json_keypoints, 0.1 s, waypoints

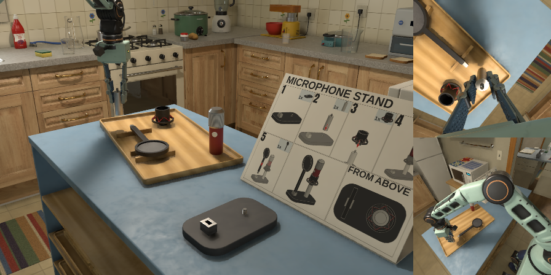R 563 230 124, 1 1 -100, -73 69 0, 27. Base. Camera 8 -957 490, 57 73 -37, 79 -62 0
{"arm": {"points": [561.8, 229.6, 244.1, 579.6, 214.2, 124.1, 545.5, 246.5, 124.1]}, "base": [0.0, 0.0, 0.000]}

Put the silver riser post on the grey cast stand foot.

{"arm": {"points": [560.6, 179.6, 254.3, 568.7, 173.4, 134.3, 553.9, 187.4, 134.3]}, "base": [-0.1, 0.6, 0.001]}
